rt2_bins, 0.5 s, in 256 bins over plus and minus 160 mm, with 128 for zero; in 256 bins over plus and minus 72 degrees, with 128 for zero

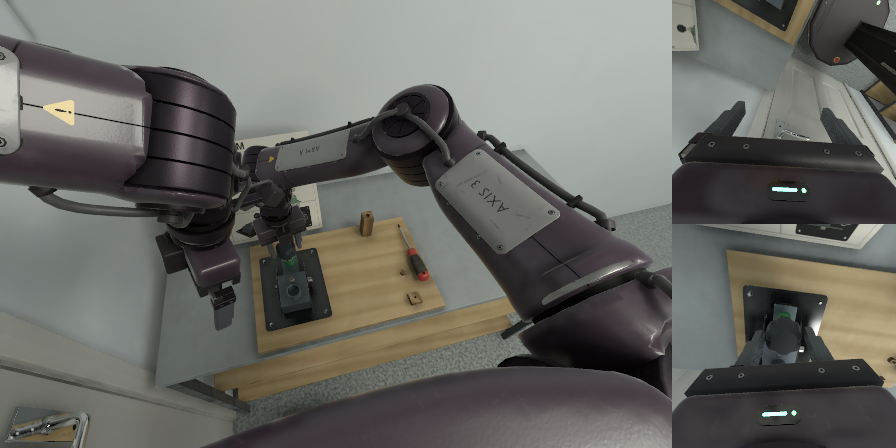R 551 -13 122, 0 0 -100, 16 -99 0, 58. L 353 102 373, -2 28 -96, -95 -30 -6, 110. Base. Head -17 52. Camera 128 -20 751, 58 -18 -79, -29 -96 0

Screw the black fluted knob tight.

0 128 128 128 128 129 234 120 128 128 128 128 128 128 0 128 128 128 128 128
